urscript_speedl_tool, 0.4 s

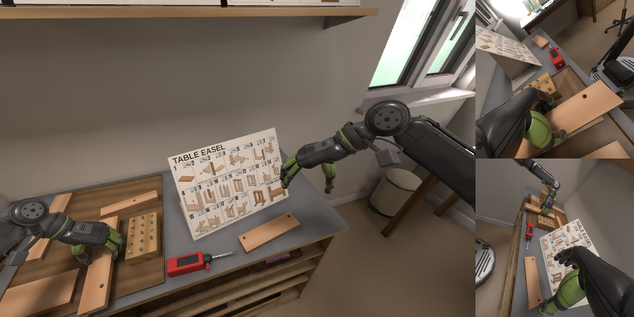R 175 356 343, 1 100 0, -98 0 22, 90, tips 15 -6 124, 21 99 126, 4 99 125, -12 100 121, -27 96 107. L -405 581 269, -7 99 -13, -94 -11 -33, 47, tips 16 -18 124, 21 -80 125, 4 -80 125, -12 -80 121, -27 -76 109. Base. Head -13 38. Camera 637, 0 61 79, 100 0 0

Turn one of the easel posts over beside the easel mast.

speedl(in_tool([0.000, 0.000, 0.000, 0.00, 0.00, 0.00]), a=5) # right
rq_move(16) # right
set_thumb([0.000, 0.000, 0.000]) # right
set_index([0.000, 0.000, 0.000]) # right
set_middle([0.000, 0.000, 0.000]) # right
set_ring([0.000, 0.000, 0.000]) # right
set_little([0.000, 0.000, 0.000]) # right
speedl(in_tool([-0.001, -0.001, 0.017, 0.00, 0.00, 0.00]), a=5) # left
rq_move(170) # left
set_thumb([-0.002, 0.016, 0.006]) # left
set_index([0.001, -0.009, 0.001]) # left
set_middle([-0.001, -0.005, 0.001]) # left
set_ring([0.000, 0.000, 0.000]) # left
set_little([0.000, 0.000, 0.000]) # left
set_base([0.000, 0.000, 0.000])
set_head([0.00, 0.00])
